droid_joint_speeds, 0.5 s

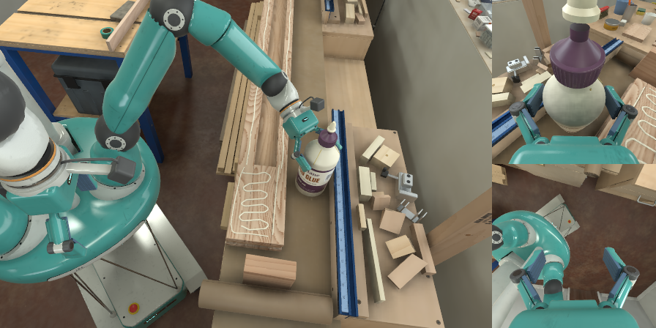R joints -51 31 62 -13 103 -10, 366 61 305, 0 0 -100, 87 -50 0, 96. L joints 60 11 108 83 47 -130, 451 561 130, 91 -3 -42, -4 -100 0, 96. Torso joints 536. Camera 659 124 724, -44 38 -82, 62 78 3

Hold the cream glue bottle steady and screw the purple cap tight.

[0.00, 0.00, 0.00, 0.00, 0.00, 0.00, 0.00, 0.01, 0.03, 0.01, 0.03, 0.00, -0.05, 0.25, 0.000]
